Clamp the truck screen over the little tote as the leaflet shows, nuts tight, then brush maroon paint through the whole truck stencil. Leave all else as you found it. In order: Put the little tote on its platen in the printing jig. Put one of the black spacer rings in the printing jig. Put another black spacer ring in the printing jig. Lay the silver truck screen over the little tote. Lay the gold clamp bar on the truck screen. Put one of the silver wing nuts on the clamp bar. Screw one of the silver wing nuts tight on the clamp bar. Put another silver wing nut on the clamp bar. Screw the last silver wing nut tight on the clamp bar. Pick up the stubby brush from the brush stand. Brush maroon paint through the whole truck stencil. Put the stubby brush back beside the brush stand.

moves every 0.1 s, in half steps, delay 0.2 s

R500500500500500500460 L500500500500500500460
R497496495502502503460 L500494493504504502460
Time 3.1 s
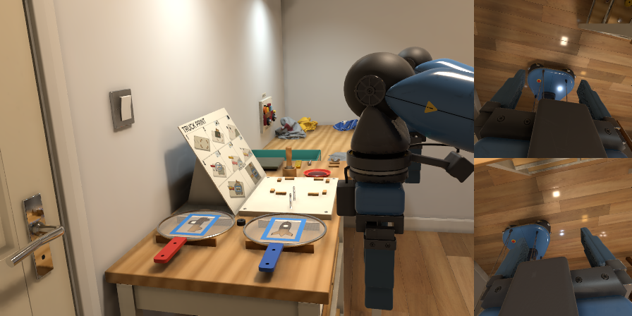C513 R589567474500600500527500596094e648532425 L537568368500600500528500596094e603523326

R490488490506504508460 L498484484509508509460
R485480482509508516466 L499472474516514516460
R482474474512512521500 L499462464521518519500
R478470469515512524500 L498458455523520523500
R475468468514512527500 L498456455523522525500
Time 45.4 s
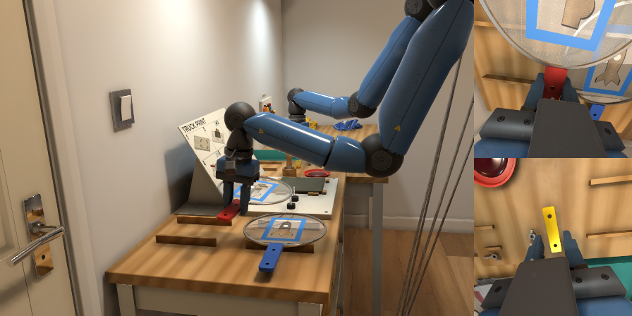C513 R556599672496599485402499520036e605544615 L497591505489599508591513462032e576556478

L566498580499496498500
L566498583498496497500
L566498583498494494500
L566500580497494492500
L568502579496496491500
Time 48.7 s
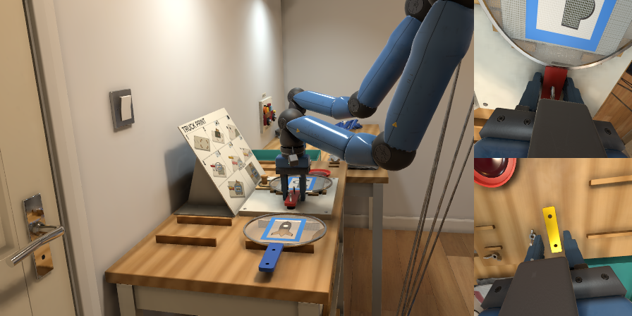C513 R556599672496599485402499520036e605545615 L536605553501600500596499471054e587557492

hold
R502510499 L498490494
R499532496 L494474485500500503500
R498546494 L486464463500500507500
R499542496 L475466437501500509500
R500526497500500500464 L470470419502500510500
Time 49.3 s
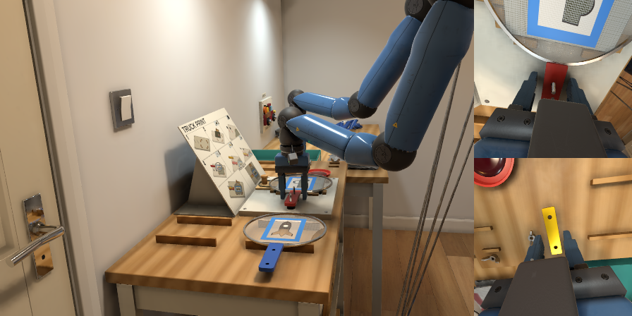C513 R556602671496599485402499520036e605545615 L535602551500600501596500471054e587557491

R500510497 L465470412502500513500
L467470411500500514500
L464472411500500514500
L464476411500500514500
L462476412502500516500
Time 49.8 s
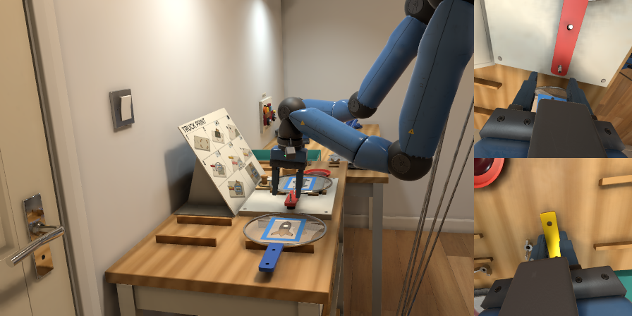C513 R556609670497599485402500520023e605545615 L526593528488599503595512471054e593561478

L462476412500500514500
L464472411499500513500
L467470411498500511500
L466466414500500510500
L468464417
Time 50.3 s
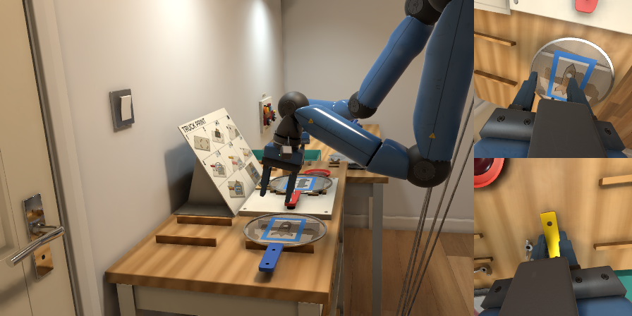C513 R556609670497599485402500520023e605545615 L516585503475597504592525471054e598562472

L471464420498498504500
L476468431
L483474451498500501500
L489484471
hold
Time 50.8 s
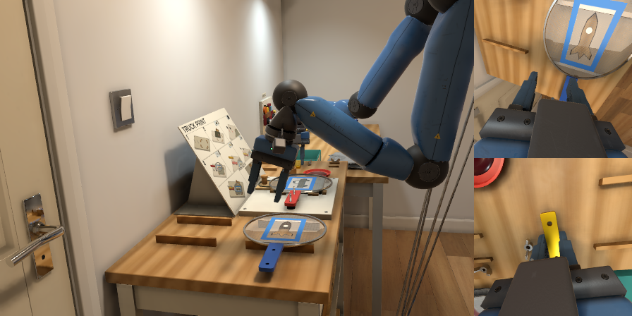C513 R556609670497599485402500520023e605545615 L509577483471596504591529472054e594561470

hold
hold
hold
R500480490
R500464473501500502500
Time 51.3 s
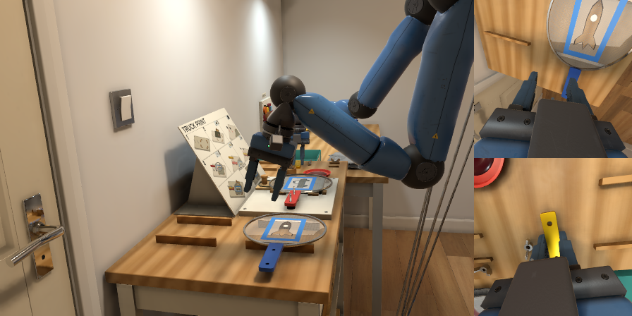C513 R556609670497599485402500520023e605545615 L508575480471596503591529471054e592561470

R501464443503500505500
R504470416503498508500 L500498497
R506472401501496509500
R503474397501498509500
R499478398501498509500
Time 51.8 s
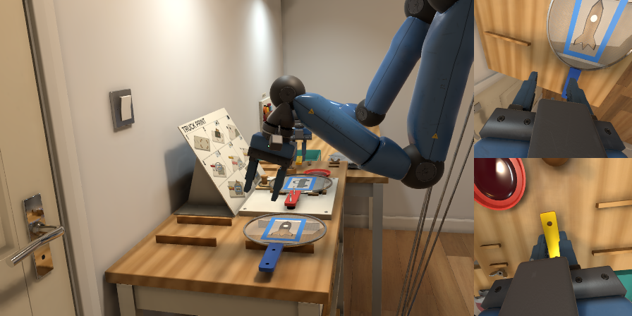C513 R557601656492599488402495519023e613554600 L508575480471596503591529471054e592561470

R495478399501498509500
R490480399500500507500
R486482400499502506500
R480486399499502506500
R476488397498502504500
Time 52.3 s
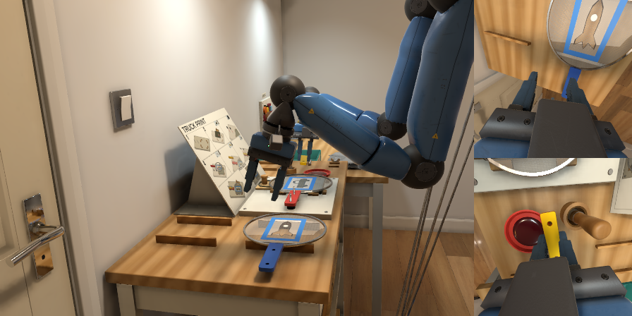C513 R556595631486598490402488518023e621560586 L508575480471596503591529471054e592561470

R471488400498504504500
R467490401495504503500
R467492401495504503500
R467492401497504502500
R467492401497504500500
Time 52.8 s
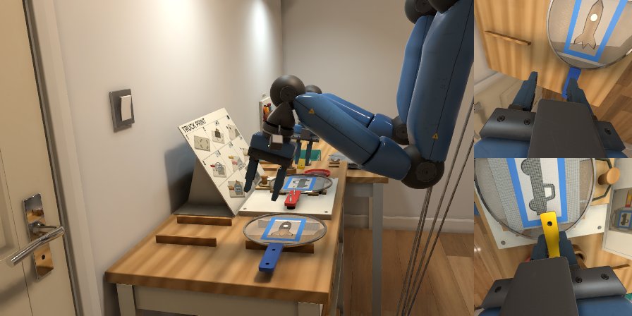C513 R548592601481598489404484522023e628562576 L508575480471596503591529471054e592561470

R469494400496504498500
R470494399495504496500
R470494399495504493500
R473496399498502490500
R473498399496502488500
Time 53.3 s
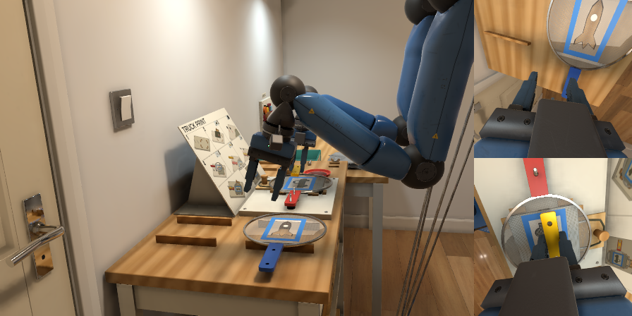C513 R540590574483598487404487526023e624561573 L508575480471596503591529471054e592561470

R475498402496504488500
R478498410496502488500
R486508434499502491500
R492516461498502494500
R496512483
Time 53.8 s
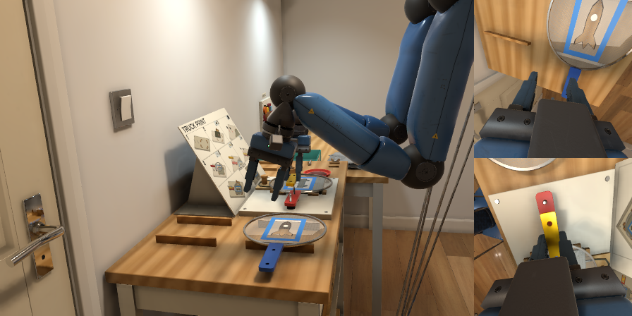C513 R535590550493599486404497528023e613559568 L508575480471596503591529471054e592561470

hold
hold
hold
R502502499
R502506499
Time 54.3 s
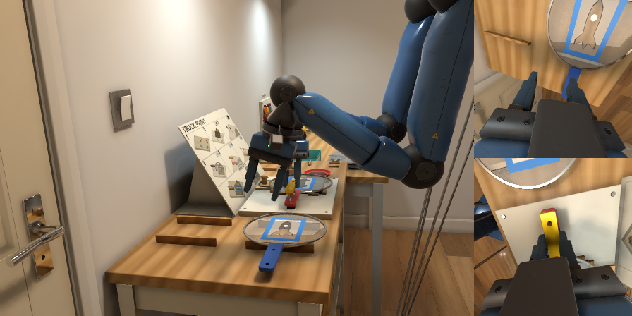C513 R533592545495599485404500529023e611558567 L508575480471596503591529471054e592561470

R503510500
R501512502
R501518502
R500524500
R500524500
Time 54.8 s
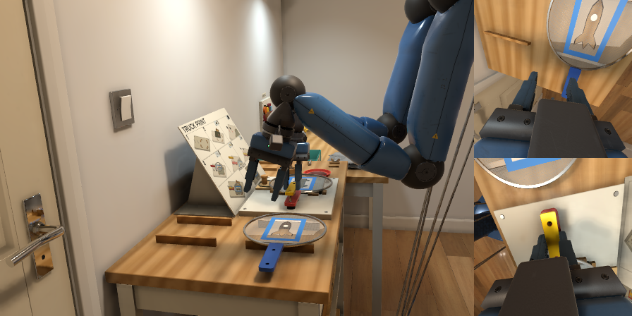C513 R534595545495599485404500529023e612559567 L508575480471596503591529471054e592561470

R500516500501498502500
R500508500
hold
hold
R502502499500500500521
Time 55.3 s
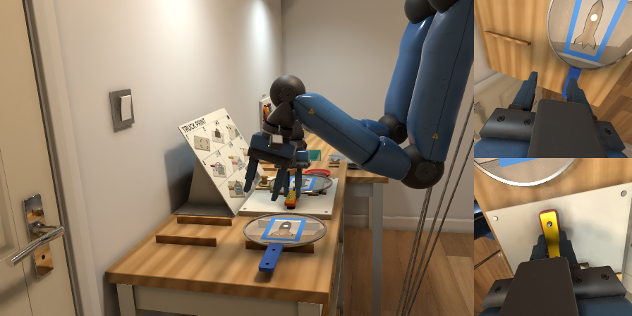C513 R534599545495599486404499528023e613559567 L508575480471596503591529471054e592561470

hold
hold
hold
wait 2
R500498500
hold
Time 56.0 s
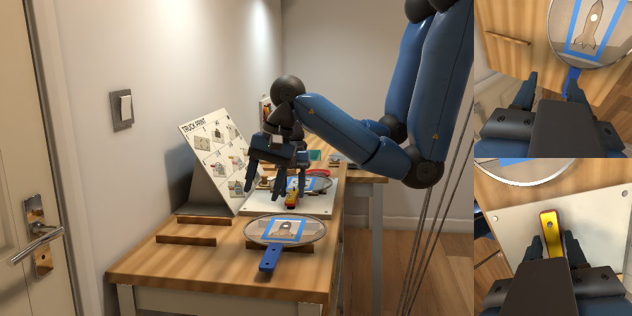C513 R534600544495599486404499528044e614559567 L508575480471596503591529471054e592561470

R501488504500502500479
R505468514502504499500
R514464537503512500500
R524478569506524501500
R533492592507532500500
R533498599507534500500
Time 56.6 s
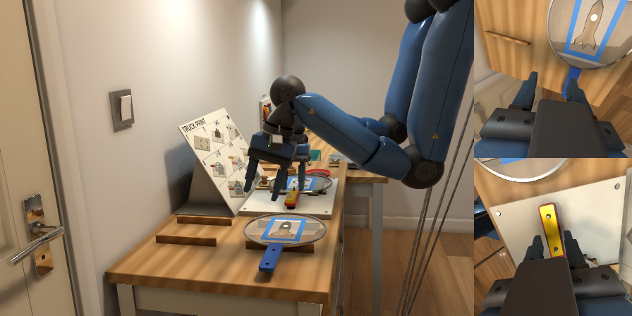C513 R536594550493599488406498535024e616560569 L508575479471596503591529471054e592561470

R536502599508534501500
R538502598508536501500
R538502598506536501500
R540502599506538501500
R542502598507540500500
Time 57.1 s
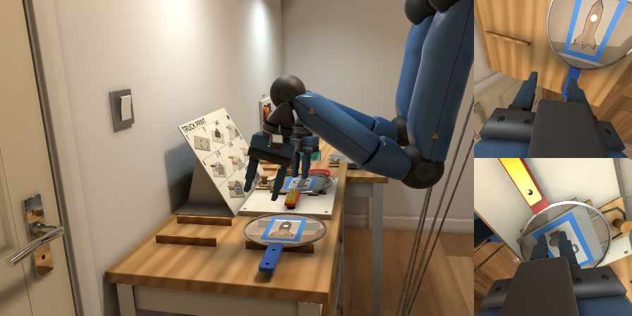C513 R545593577490599496423494563023e627562573 L508575480471596503591529471054e592561470

R544504597507540500500
R545504595506540501500
R547504594506542501500
R547504594506544501500
R548504596504544502500
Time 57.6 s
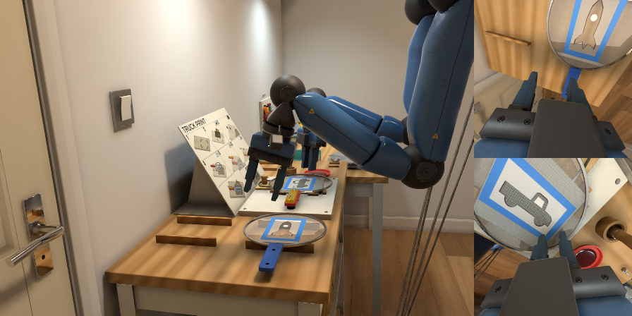C513 R557594604490599505452491587023e634562573 L508575480471596503591529471054e592561470

R550504595504544502500
R549502593503544500500
R549502593500542500500
R550500592498542501500
R550500592496542501500
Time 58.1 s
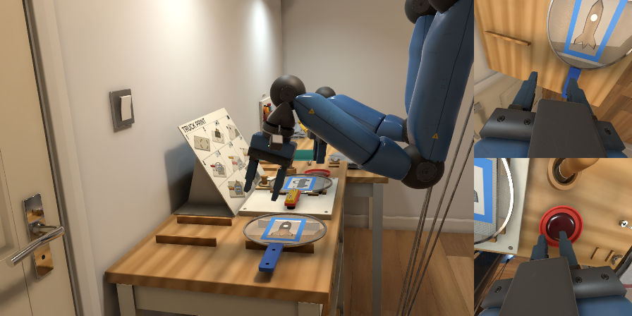C513 R571595630491599511491488599023e633562575 L508575480471596503591529471054e592561470

R550498592494542499500
R550496592492544499500
R551496589490542497500
R551496586489540495500
R549496583489540495500
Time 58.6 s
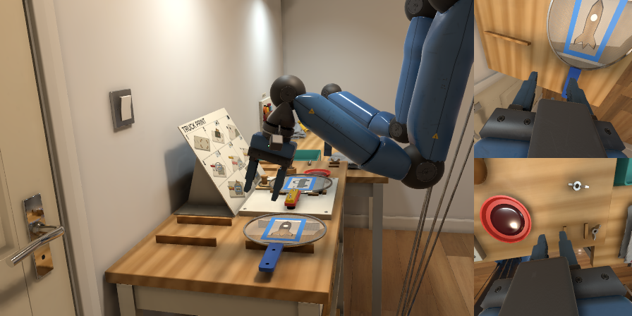C513 R583595652495600508527494596023e629561584 L508575480471596503591529471054e592561470

R540504567492532496500
R524518542495520496500
R511520519
R503508505502502499500
hold
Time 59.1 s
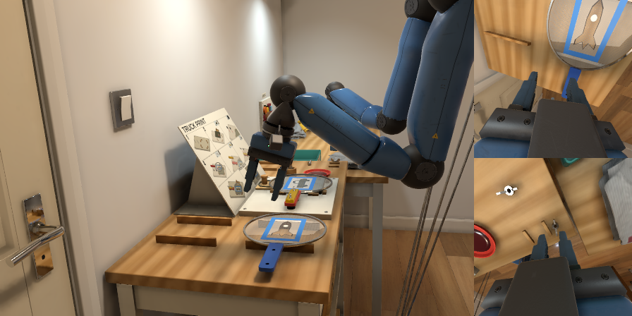C513 R595597672500600499556501583023e625557601 L508575480471596503591529471054e592561470

hold
hold
R497522502
R494542502
R496546501
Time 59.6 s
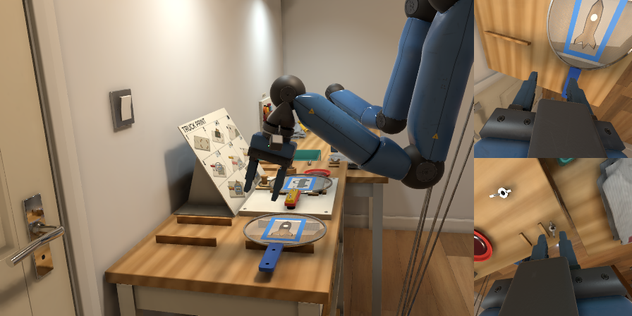C513 R595598672500600500556500583023e625557600 L508575480471596503591529471054e592561470

R498536501
R500520500
hold
hold
R500498500500500500477
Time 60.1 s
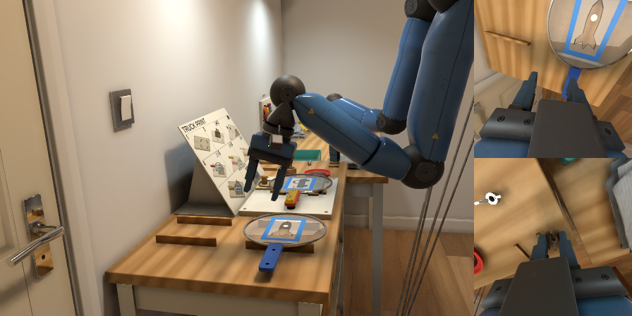C513 R594608672500600500556500583023e625557599 L508575480471596503591529471054e592561470

hold
hold
hold
hold
hold
hold
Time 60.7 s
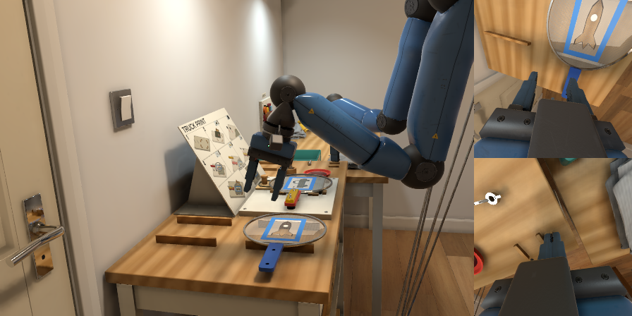C513 R594607672500600500556500583003e625557599 L508575480471596503591529471054e592561470

hold
R498474494
R492450486501500502500
R477448457501498504500
R463458426501494504500
R454472407503492505500
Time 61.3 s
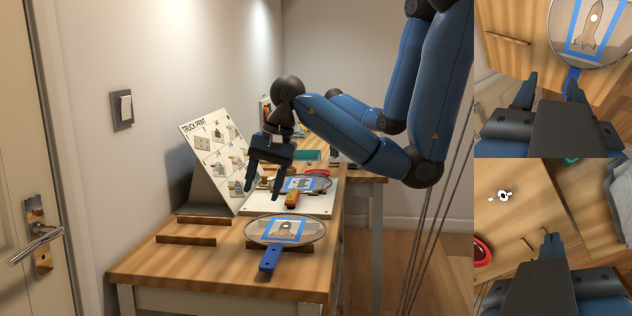C513 R593601670499600501556500583003e625557599 L508575480471596503591529471054e592561470

R451484403503494505500
R450490401502494506500
R450492401502494506500
R451492403501494509500
R451492403501494509500
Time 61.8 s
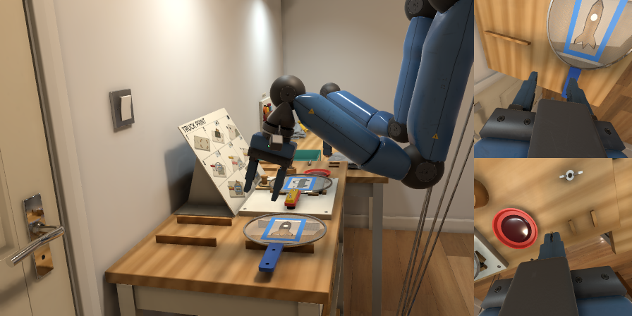C513 R578594642494600504550499586003e630562581 L508575480471596503591529471054e592561470

R451494400502494506500
R452494397502494506500
R452494397500494507500
R453494399500494507500
R453494399500494507500
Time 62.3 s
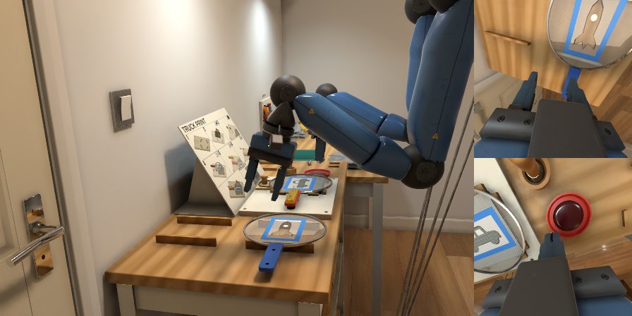C513 R567592617488599506546500589003e636562573 L508575480471596503591529471054e592561470

R453494399500494507500
R453494399500496507500
R452496397499496506500
R452496397497494502500
R453494399497492500500
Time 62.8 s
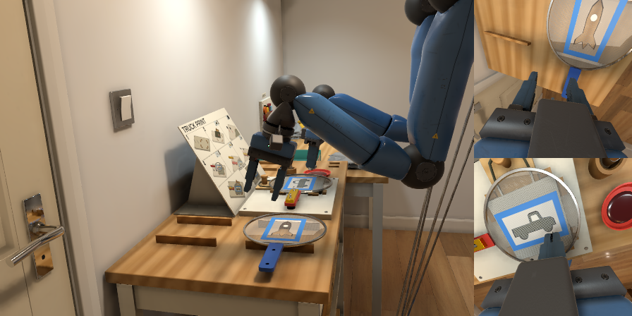C513 R553591586482598507541501591003e637562572 L508575480471596503591529471054e592561470

R453494399497492495500
R455494397497492492500
R453494396496492488500
R455494397496492483500
R454494400495492482500
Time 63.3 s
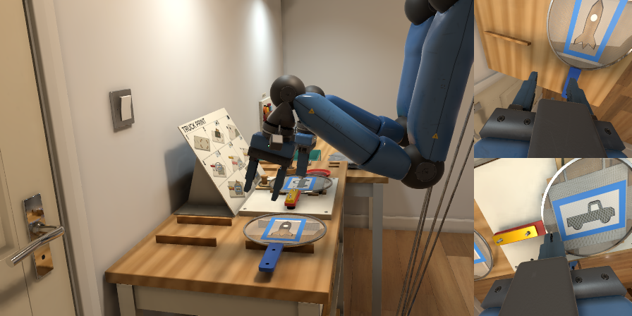C513 R541589558487599504535501594003e621561569 L508575480471596503591529471054e592561470

R459496407494492485500
R470504433496494488500
R484512460497496492500
R493510483
R499504496
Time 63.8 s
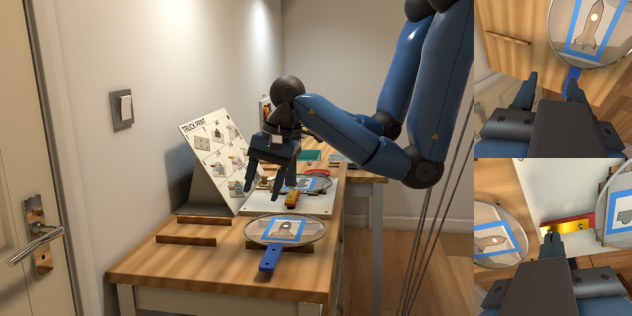C513 R532590538500600501529499596003e604555561 L508575479471596503591529471054e592561470

hold
hold
R498504501
R500508503
R501510502
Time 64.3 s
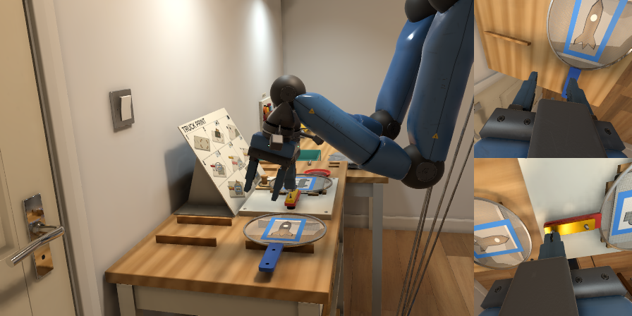C513 R531590537500600500529500596003e604555561 L508575480471596503591529471054e592561470

R501512502
R501514502
R500514500
hold
R501502502
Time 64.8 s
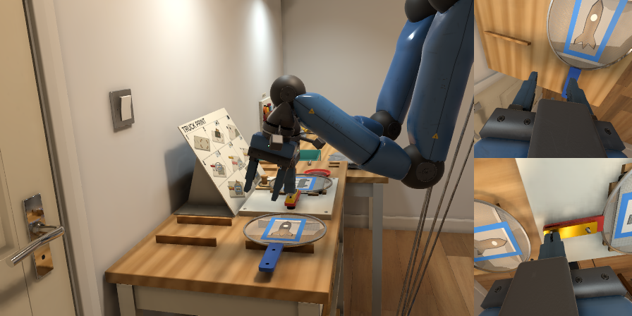C513 R531594537500600500529500596003e605556561 L508575480471596503591529471054e592561470

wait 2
R501502502500500500540
R501502502500500500540
R501502502500500500540
R501502502500500500540
R501502502502500499531
hold
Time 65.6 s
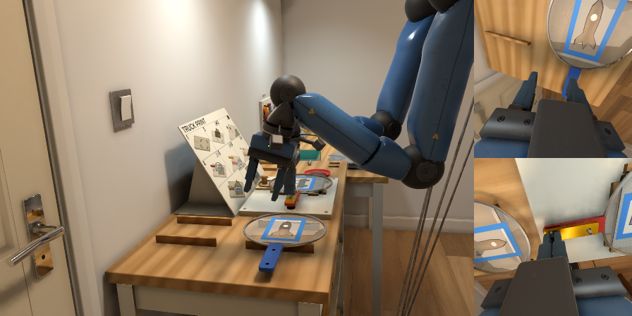C513 R531594537500600500529500596013e605556561 L508575480471596503591529471054e592561470

hold
R500498500
R507498493498498501500
R521496478498494501500
R527498466500492500500
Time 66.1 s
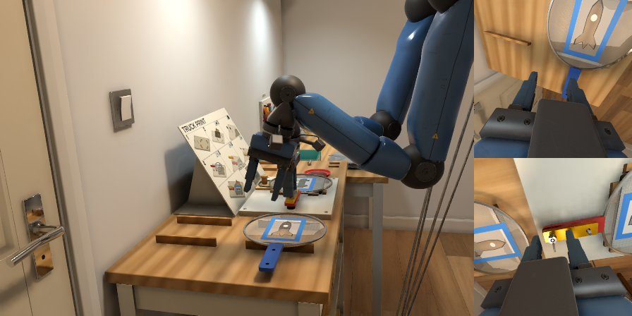C513 R531594537500600500529500596044e605556561 L508575480471596503591529471054e592561470

R522498462500492500500
R508500463500492500500
R487500468500492500500
R463500479500492500500
R441498495500492500500
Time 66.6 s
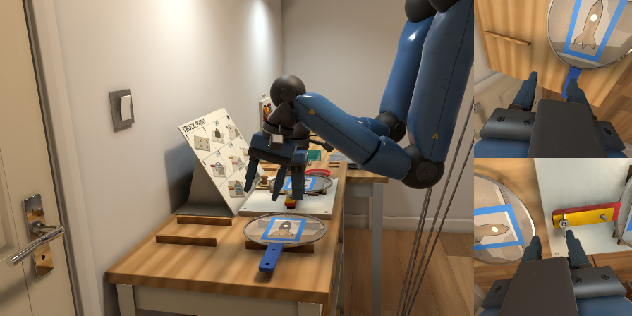C513 R536594529500600500522500598045e606556558 L508575480471596503591529471054e592561470

R439498514498492501500
R449500529500490503500
R481502535500490500500
R511500536498492501500
R541498527500492503500
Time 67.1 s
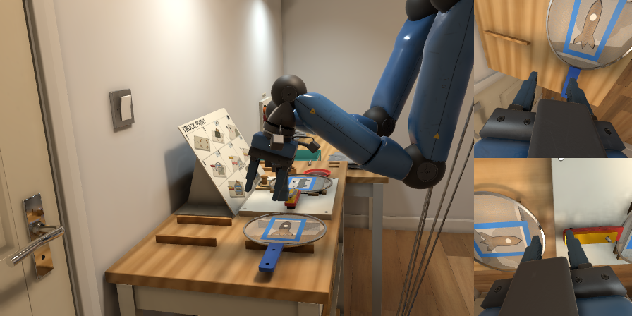C513 R524594530500600500514500599044e598552558 L508575479471596503591529472054e592561470

R566498510501492502500
R566500490502492499500
R548500474502492499500
R517500466500492500500
R492500464499492498500
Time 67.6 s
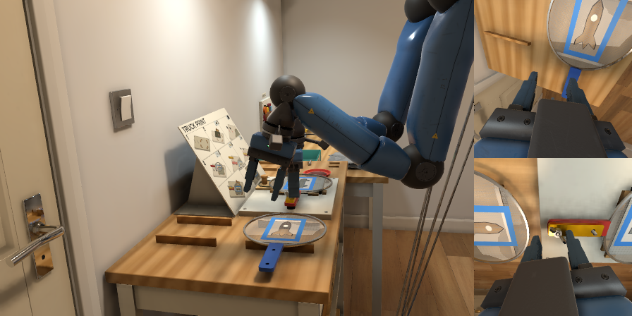C513 R535594534500600500507500600044e608557561 L508575480471596503591529471054e592561470

R466500473499492498500
R442500484500492500500
R438498502498492501500
R447498518498490501500
R476502532500490500500
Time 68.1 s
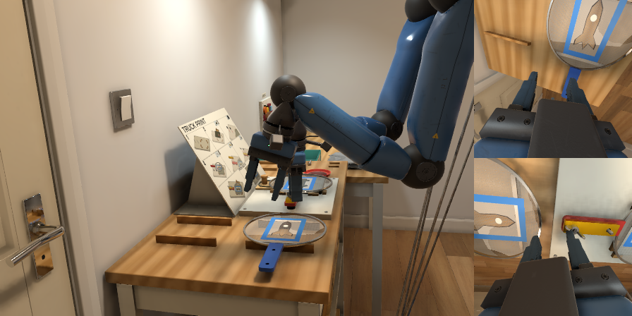C513 R530594527500600500499500600044e600553557 L508575480471596503591529471054e592561470

R504500537501492502500
R536498533501492502500
R564498521498492501500
R568500503500492500500
R552500483502492499500
